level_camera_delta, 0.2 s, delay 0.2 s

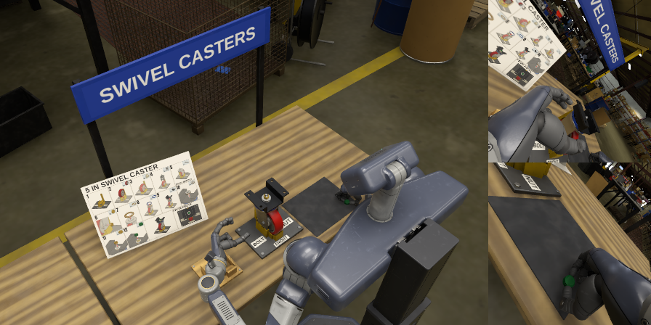R 423 1472 1185, 0 100 0, -90 -1 44, 9, tips 18 29 107, 18 62 109, 6 43 74, -10 40 66, -21 39 59. L -33 1238 886, 76 0 64, 64 -10 -76, 70, tips 15 -4 125, 24 -89 126, 7 -89 125, -10 -40 66, -21 -39 59. Base. Camera 1472, -1 72 70, 100 1 0

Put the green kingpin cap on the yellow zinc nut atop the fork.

R501492500500500500491t500505497i501494497m500500496r500500496l500500497 L500500500500500500501t500500500i500500500m500500500r500499500l500500500 B500500500
